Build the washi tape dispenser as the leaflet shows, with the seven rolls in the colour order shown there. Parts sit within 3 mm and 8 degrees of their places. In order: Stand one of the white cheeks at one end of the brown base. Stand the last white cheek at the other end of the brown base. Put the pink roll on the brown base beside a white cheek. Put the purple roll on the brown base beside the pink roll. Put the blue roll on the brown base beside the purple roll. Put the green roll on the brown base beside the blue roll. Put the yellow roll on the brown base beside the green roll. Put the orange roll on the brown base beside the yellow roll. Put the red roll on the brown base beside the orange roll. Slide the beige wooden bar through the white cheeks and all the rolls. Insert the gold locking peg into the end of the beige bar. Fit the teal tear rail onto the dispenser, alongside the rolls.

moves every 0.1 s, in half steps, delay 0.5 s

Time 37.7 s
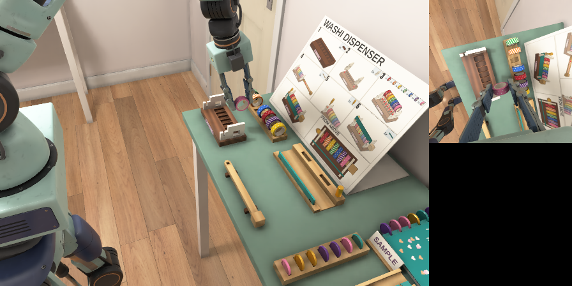C542 R516640446522597508592477532040e466508394

R502524499
R500512500
hold
hold
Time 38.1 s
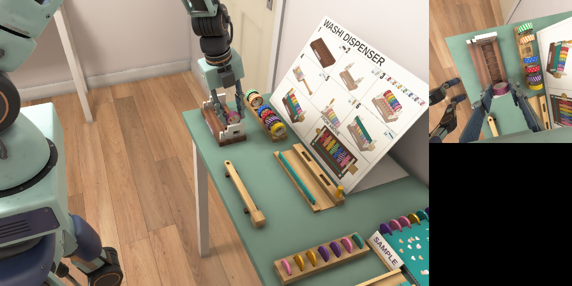C542 R511649441520598507592478532040e465508395

R500502500
R500504500498500499500
R500508500
R500510500
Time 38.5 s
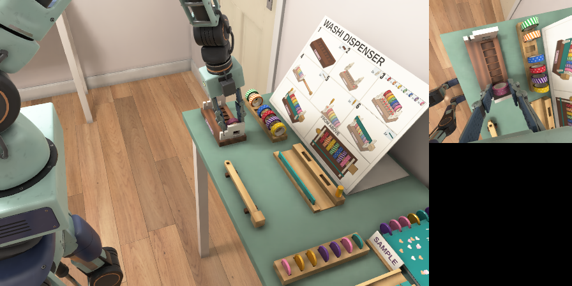C542 R511653440520598507592479532040e467511397

hold
R500504500
hold
hold
R500502500
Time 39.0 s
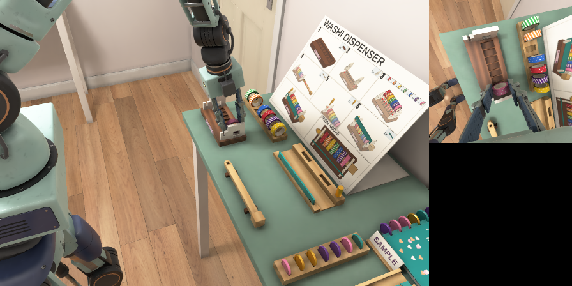C542 R511654440520598506592479532040e467512398

R500506500500500500508
hold
hold
hold
hold
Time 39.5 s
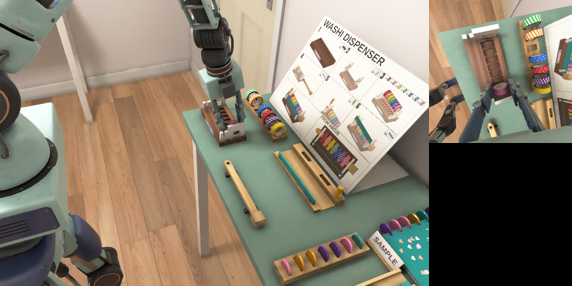C542 R512655440520598506592479532040e467513399

hold
R498486499
R498468499e496480478
R500450500e492470471
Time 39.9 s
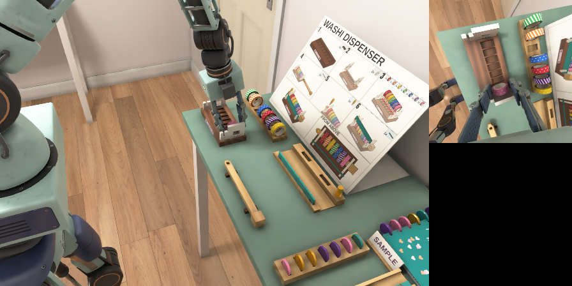C542 R512655440520598506592479532049e467513399

R508444500501500498506e490468470
R539458509501500496500
R572478516503500497500
R590496519503500497500
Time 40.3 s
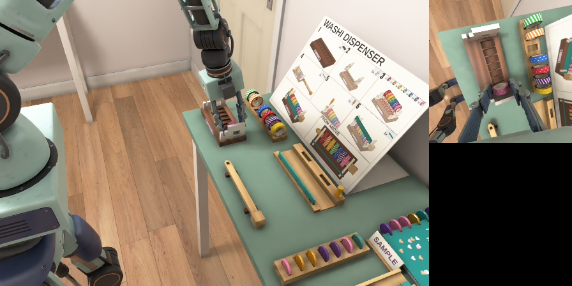C542 R511655440520598506592479532049e467512399

R588506519504500495500
R576512518
R565516514501500496500
R549514510501500496500
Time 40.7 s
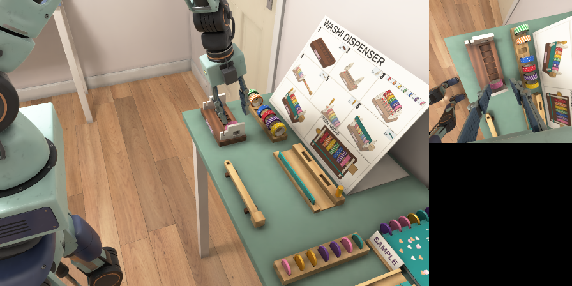C542 R515644441522597507592477532055e466507393

R531510507
R515506504
hold
R500500500501500498500
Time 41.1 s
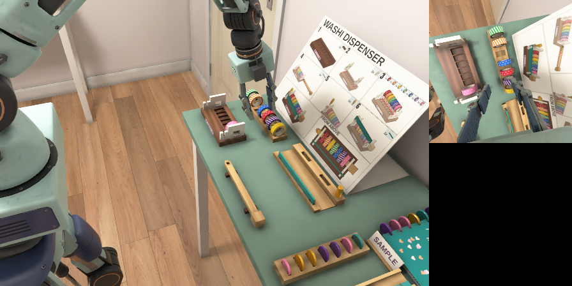C542 R535645445524597509591474532055e476518392

hold
hold
R500516500e509510496
R500530500502498501500e513518499
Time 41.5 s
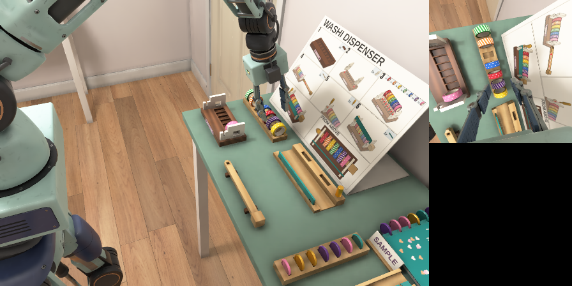C542 R541647446525596509591473532055e478521393

R500534500e509520507
R500530500e506518508
R499526502e506516508
R500522500e504512507
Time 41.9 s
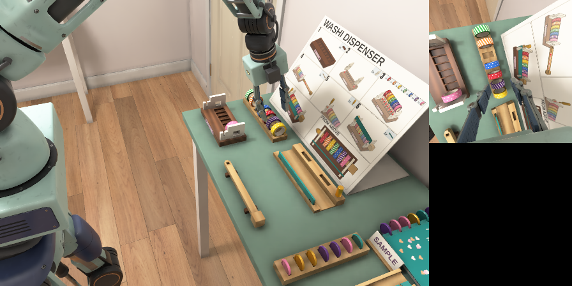C542 R541647446526596509591472532055e478520393

R500512500e503508505
Re499502502
hold
R500498500500500500484
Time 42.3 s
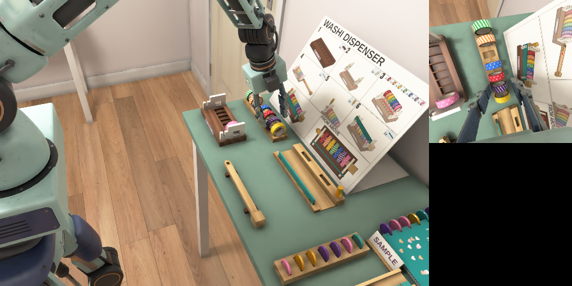C542 R541654446526596510591473532055e480525394

hold
hold
hold
hold
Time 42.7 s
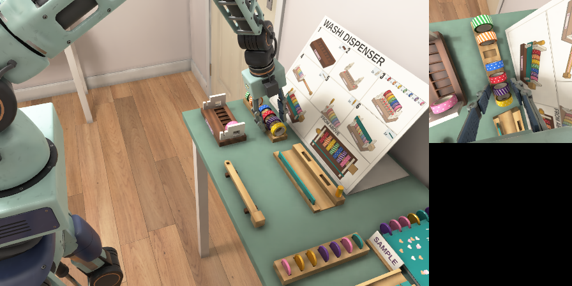C542 R541656446526596510591472532055e481526395

hold
R500486500500500500497
R500468500
R498450499
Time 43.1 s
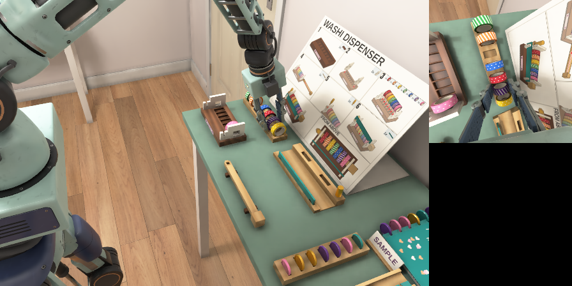C542 R541656447526596510591472532041e481526395

R492442498499500502500
R463448498496500505500
R432460497496502505500e468452489
R409474497498502506500e460452495
R404484495498500506500e456456502
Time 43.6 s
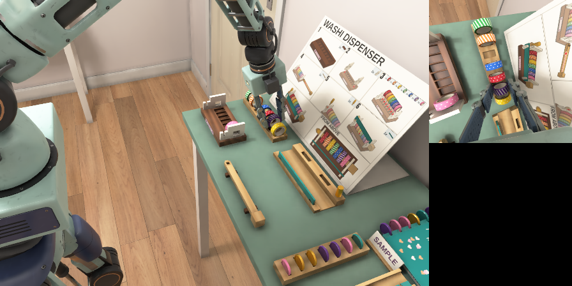C542 R541653447526596510591472532041e480524394

R409494497498500506500e460466507
R421502498498500506500e468476510
R449524498e485496515
R472544496e502516521
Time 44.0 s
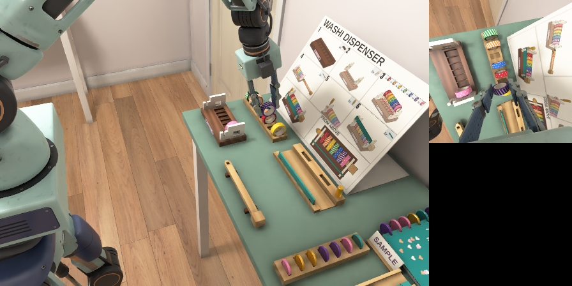C542 R533642446524597509591475532041e475515391

R488550497
R499544498
R501532498
R501522498
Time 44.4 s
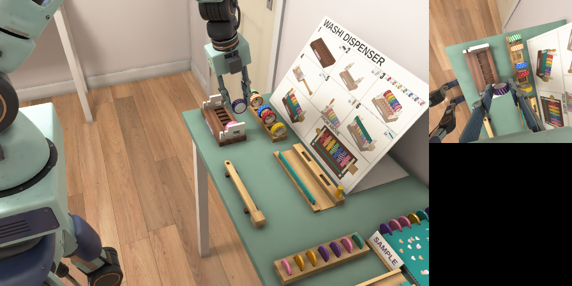C542 R513640446520598508592478532041e465506392

R501510498
R500504500
hold
hold
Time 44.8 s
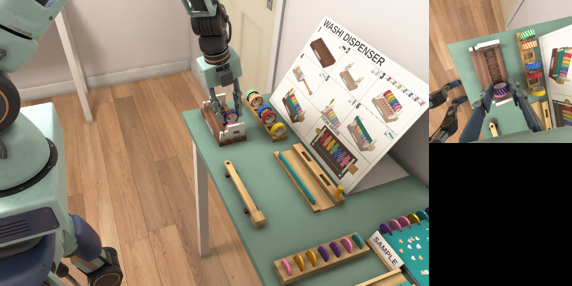C542 R510651445519598508592479532041e467511398

R499500502498502499500
R499504502
R499508502
R501510498
hold
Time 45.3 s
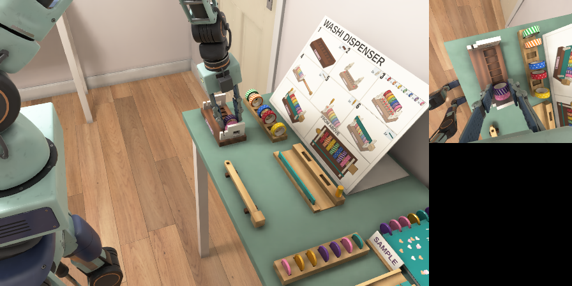C542 R510653445519598508592479532041e467512398

hold
R500500500
R500494500
R500492500
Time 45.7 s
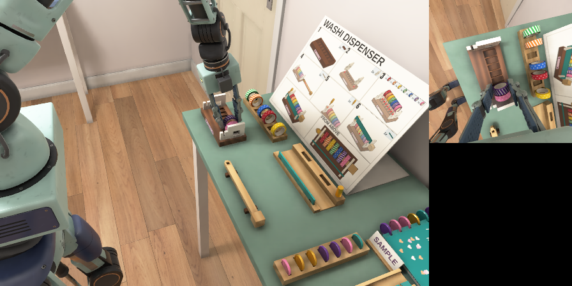C542 R510654445520598507593479531041e467513400

hold
hold
hold
R501502498
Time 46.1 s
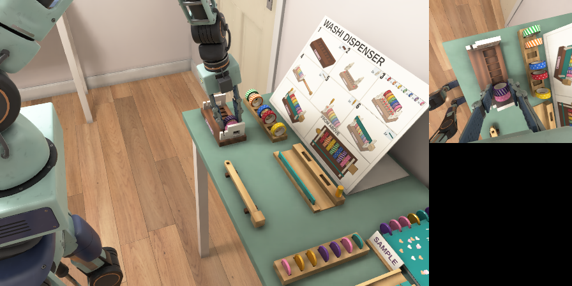C542 R510654445520598507593479531041e467513400

R501504498
R502508499
R502510501
hold
hold
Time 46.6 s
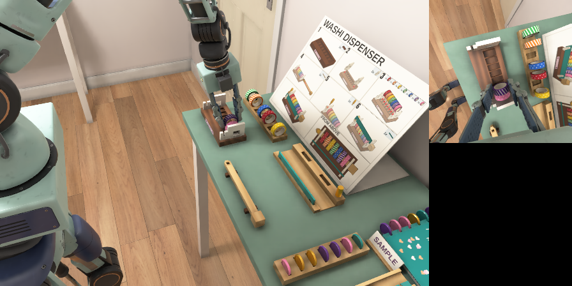C542 R510653445520598507593479531041e466512399

hold
R500504500
R500508500500500500508
hold
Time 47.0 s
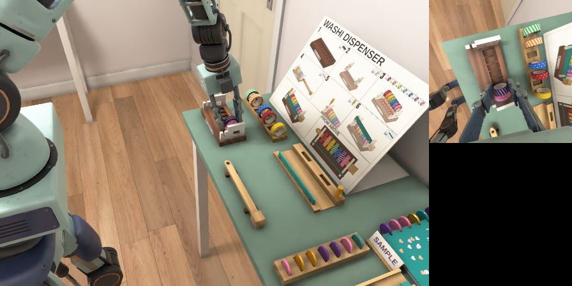C542 R510654445520598507593479531041e467513400

hold
hold
hold
hold
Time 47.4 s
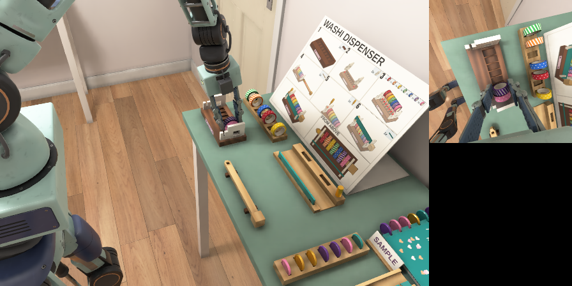C542 R510655445520598507593479531041e467514400

hold
R498484499
R496468499500500500505
R498452501
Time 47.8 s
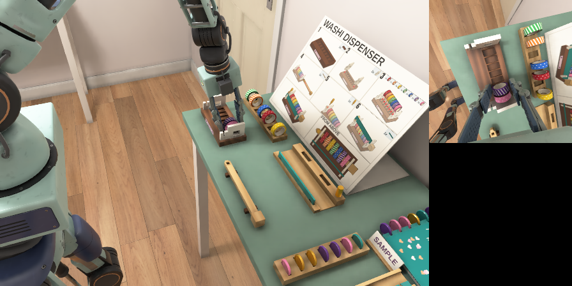C542 R510655445520598507593479531049e467514400

R507444506501500498500
R537456523501500496500e505492483
R564478539501498496500e528522496
R578498547501498496500e538540507
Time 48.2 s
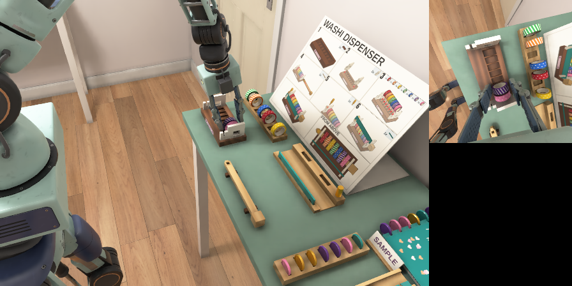C542 R510652445520598507593479531049e466512399

R578506547502500494500
R568512540502500494500
R557516535
R542516527503498497500
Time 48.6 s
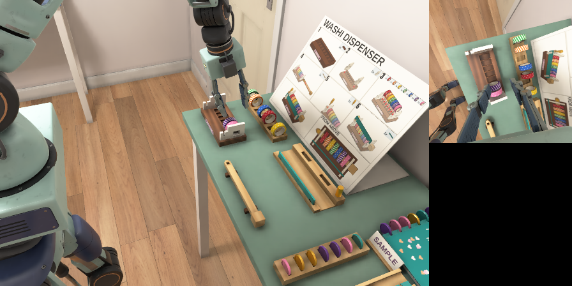C542 R515643448522597508592477531054e465508396

R528512518
R512506508
R503502503
hold
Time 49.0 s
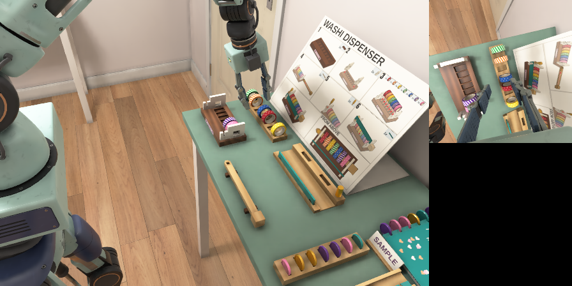C542 R532645458524597508591474532054e474521399

hold
R500514500501500498500
R500530500
R499536502
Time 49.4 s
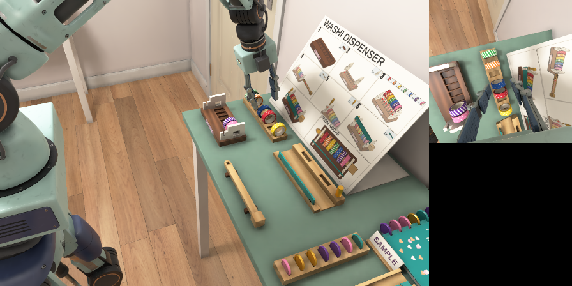C542 R536647461525596509591473532054e476524400

R500532500
R501524498
R500520500
R500512500
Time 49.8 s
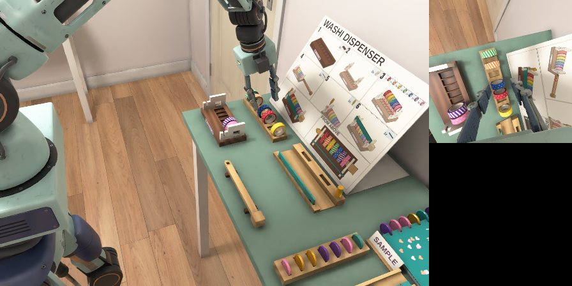C542 R536650461526596510590472532054e476526402

hold
hold
R500500500500500500485
hold
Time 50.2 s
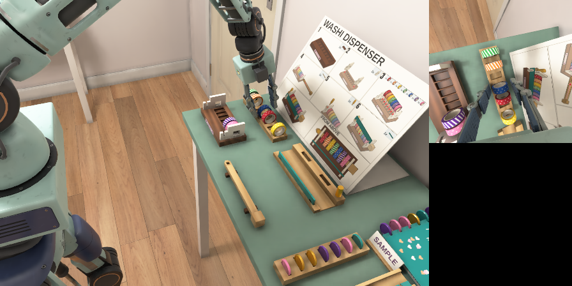C542 R536656461526596510590472532054e477529403

hold
hold
hold
hold
R500484500500500500497
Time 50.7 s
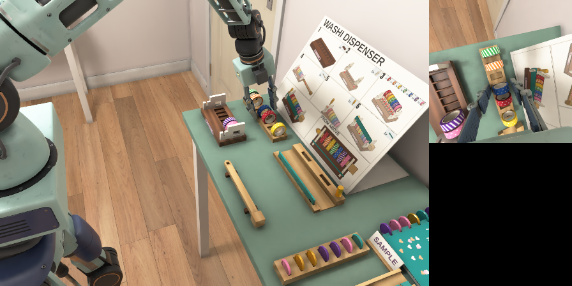C542 R536656461526596510590472532053e477530404

R500468500
R498450499e497472480
R492444498499502504500
R468446487499502504500
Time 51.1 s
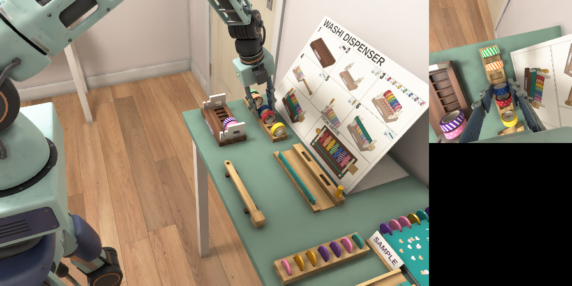C542 R536656461526596510590472532041e477530404

R438458476498500506500
R419474469496500505500
R414486465496500505500
R418496466496500505500
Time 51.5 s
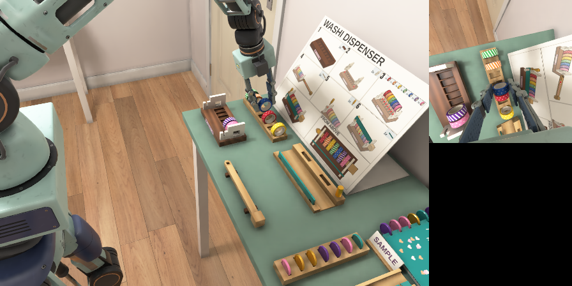C542 R535648461526596510591472532041e476526401

R431502472498500506500
R454524481
R479544488e507516512
R491552493
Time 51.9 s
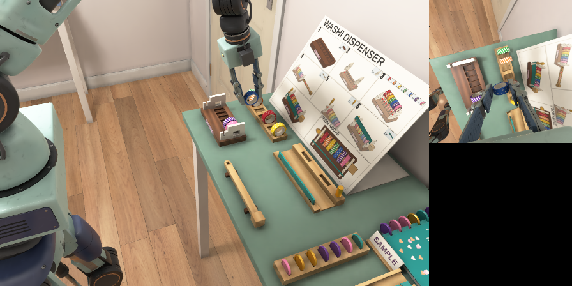C542 R522641455523597508592476532041e470514397

R499544498
R501530498
R502520499
R501512498
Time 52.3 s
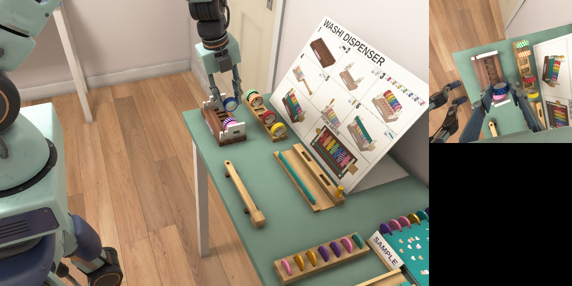C542 R509645450520598507592479532041e464509398

hold
hold
hold
R499500502
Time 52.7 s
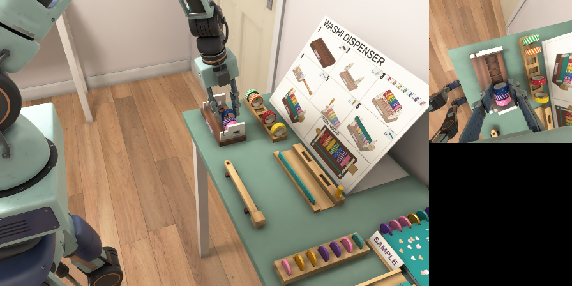C542 R509652449520598507592479532041e465513400

R499502502500502500500
R499508502
R500510500
hold
hold
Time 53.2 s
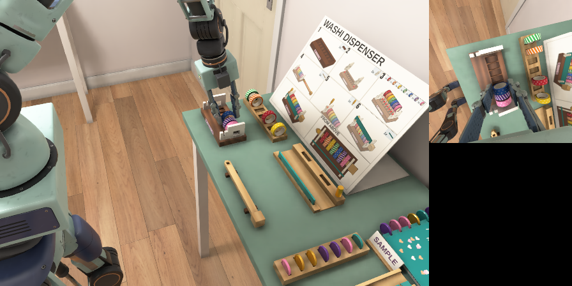C542 R508653449520598507592479532041e466514401

R501500498
R501494498
hold
R500496500
hold
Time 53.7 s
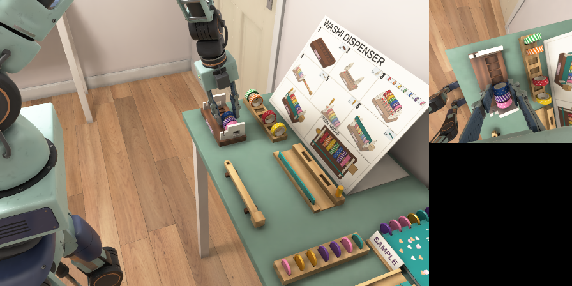C542 R508654449520598507593479531041e466514402

hold
hold
R500504500
R500508500
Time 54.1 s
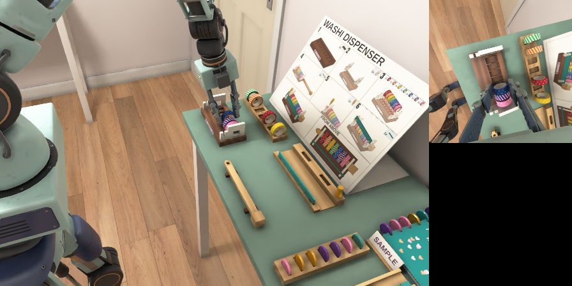C542 R508653449520598507593479531041e465513401

R500510500
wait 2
R500498500
R500492500
R500492500
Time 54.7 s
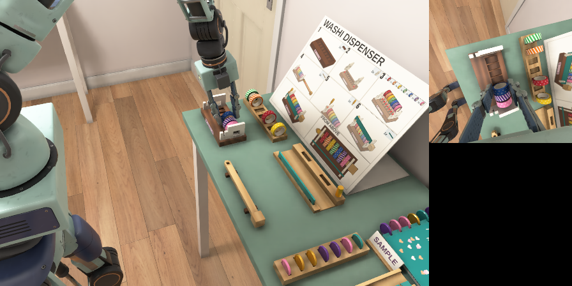C542 R508654449520598507593479531041e466514402

R500496500
hold
hold
R499502502498500499500
R499506502
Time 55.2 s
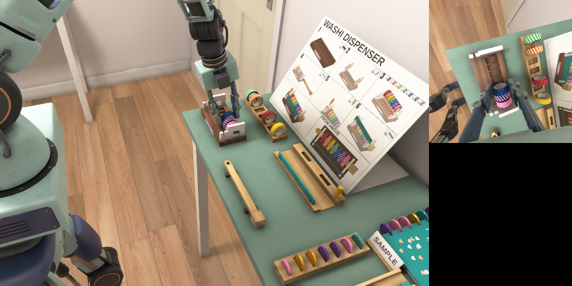C542 R509653449520598507593479531041e465514402

R500510500
R500510500
R500506500
hold
hold
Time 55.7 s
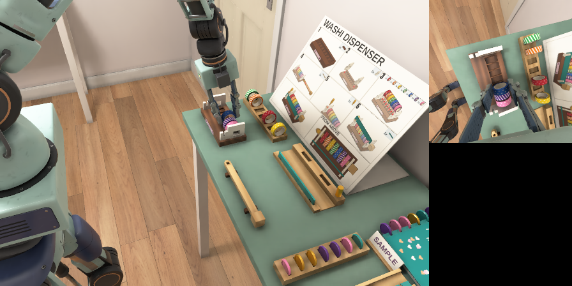C542 R509653449520598507593479531041e465514402

R500500500
R500494500
R500492500
hold
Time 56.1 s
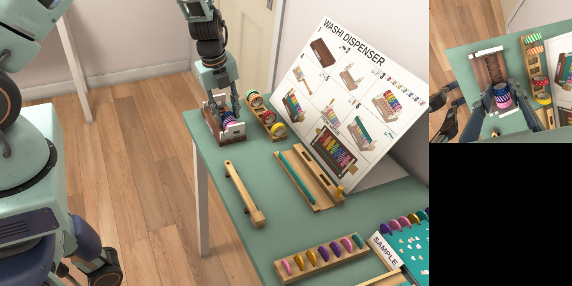C542 R509654449520598506592479531041e465514403

hold
hold
R500502500
R501506498
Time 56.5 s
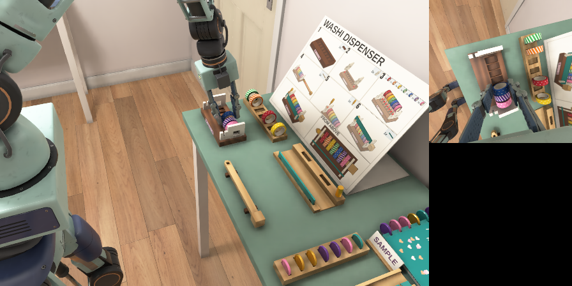C542 R509653449520598506593479532041e465514402

R501508498
R500510500
hold
R500502500
hold
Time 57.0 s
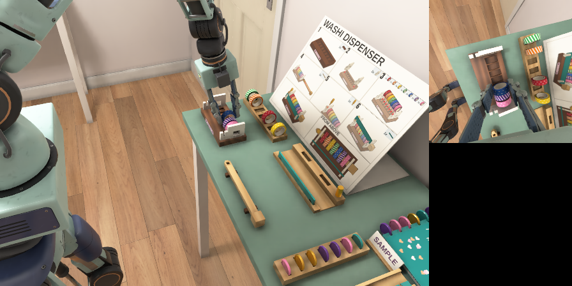C542 R509653449520598506593479532041e465514402

hold
R500504500
R500506500499500502508
hold
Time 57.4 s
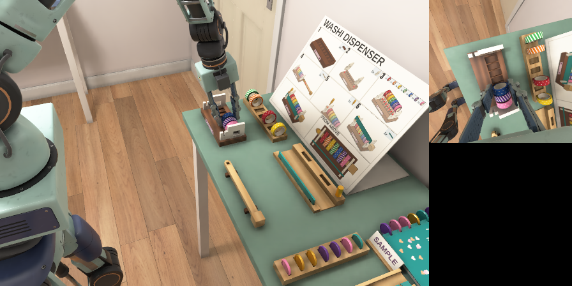C542 R509655449520598506593479532041e465515403

R500502500500500500500
hold
hold
hold
R498482499
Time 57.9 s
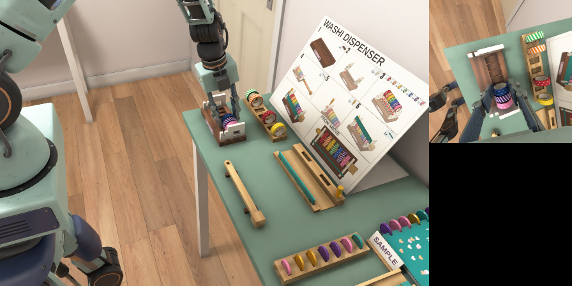C542 R509656449519598506593480532043e466515403

R498464501500500500506
R503446511501500498500e492472477
R512444524501500496500
R531460552
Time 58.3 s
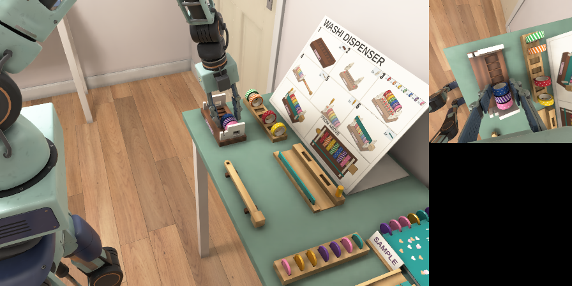C542 R509656449520598506593480532049e466515403

R546482580501498496500
R555502591501498496500
R554508588504500495500
R550512579
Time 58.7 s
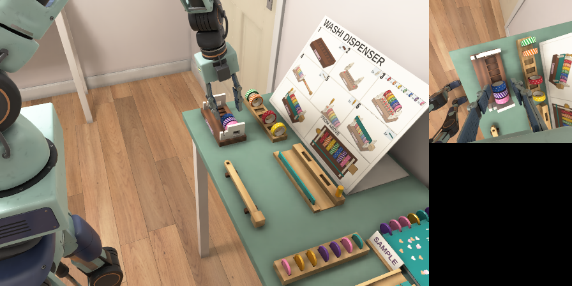C542 R509645451521598507592478531055e464510399

R543514568504500495500
R533516553
R521512535
R512506518
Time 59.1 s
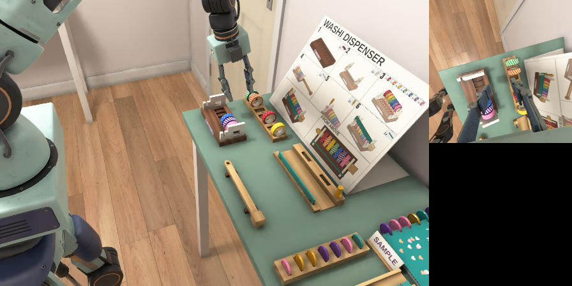C542 R520644470523597508592476532055e468521406

hold
hold
hold
R500516500e507508498
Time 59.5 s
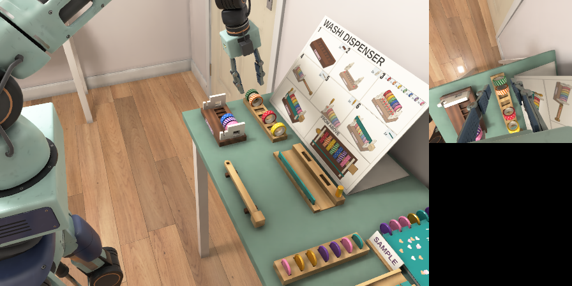C542 R527647480525596508591474531055e470531411

R500530500
R500536500
R500530500
R500526500
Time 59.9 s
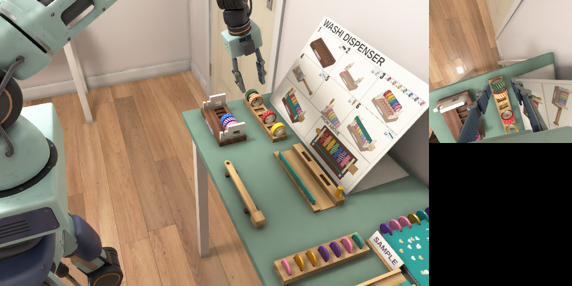C542 R528647482525596509591473532055e470533413

R502520501
R500512500
hold
hold
